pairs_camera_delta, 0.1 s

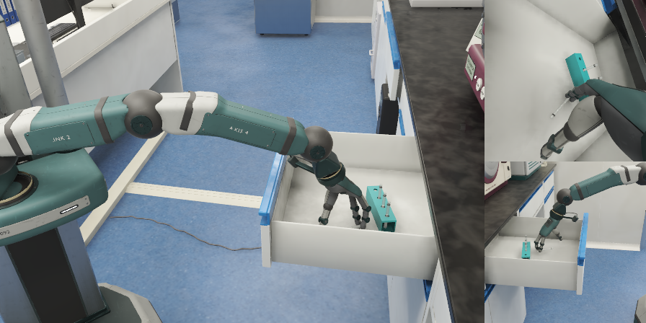R 235 150 1080, -6 96 27, 89 -7 45, 96, tips 15 -12 123, 21 106 124, 4 107 126. Camera 749, -5 -84 -54

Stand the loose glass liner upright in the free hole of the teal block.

position x=+6 y=+0 z=-3 rotation rx=-2.1 ry=-2.4 rz=-2.8 thumb thumb_x=+0 thumb_y=+0 thumb_z=+0 index index_x=+0 index_y=+1 index_z=+0 middle middle_x=+0 middle_y=+1 middle_z=+0
